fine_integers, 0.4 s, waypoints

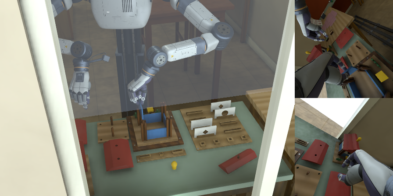R 548 -108 200, 0 0 -100, 100 0 0, 11, tips 15 28 125, 15 65 125, 6 43 74, -10 40 66, -21 39 59. L 482 106 162, 17 13 -98, -21 97 10, 0, tips 18 -37 124, 18 -55 123, 6 -43 72, -10 -40 64, -21 -39 58. Base. Camera 1729 257 1066, -81 -8 -57, -6 100 -4
54763,-10758,20012,-22229,-22185,5,1119,1542,2806,12461,1507,6514,12539,641,4336,7367,-961,4012,6576,-2112,3852,5936,48206,10594,16199,-2974,29357,1724,0,1823,-3731,12401,1805,-5491,12310,648,-4324,7180,-1005,-4003,6422,-2096,-3906,5786,0,0,0

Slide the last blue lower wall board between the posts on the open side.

54759,-10751,19990,-22231,-22186,6,1100,1528,2819,12460,1525,6487,12537,634,4348,7343,-963,4014,6589,-2065,3856,5862,48340,10690,15623,-3003,30125,1594,0,1889,-4104,12288,1847,-5109,12145,647,-4324,7170,-1014,-4013,6416,-2054,-3907,5767,0,-3,1
